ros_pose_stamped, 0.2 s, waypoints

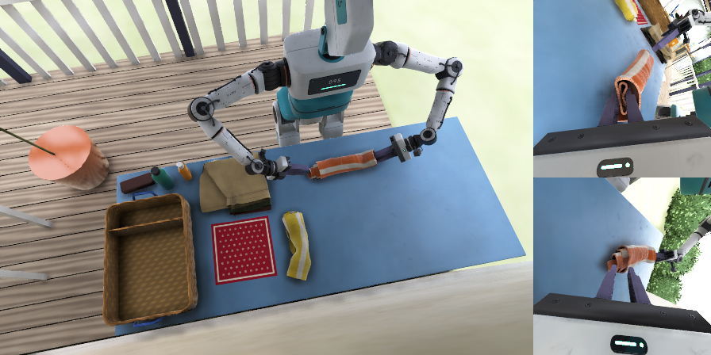R 369 -155 73, 2 85 -53, -2 53 84, 26. L 375 164 33, -1 -85 -53, -51 -45 73, 15. Base. Camera 850 -400 1296, -37 6 -93, 22 98 -3
right_pose: {position: {x: 0.3688, y: -0.1554, z: 0.0733}, orientation: {x: -0.005, y: 0.876, z: 0.482, w: 0.015}}
right_gripper: {position: 0.0264}
left_pose: {position: {x: 0.3745, y: 0.1640, z: 0.0334}, orientation: {x: 0.843, y: -0.233, z: 0.122, w: 0.470}}
left_gripper: {position: 0.0155}
base: {forward: 0.0000, left: 0.0000, turn_left: 0.000}

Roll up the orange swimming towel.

right_pose: {position: {x: 0.3686, y: -0.1577, z: 0.0763}, orientation: {x: -0.008, y: 0.875, z: 0.483, w: 0.014}}
left_pose: {position: {x: 0.3746, y: 0.1642, z: 0.0332}, orientation: {x: 0.843, y: -0.234, z: 0.122, w: 0.469}}
left_gripper: {position: 0.0138}
base: {forward: 0.0000, left: -0.0001, turn_left: 0.000}
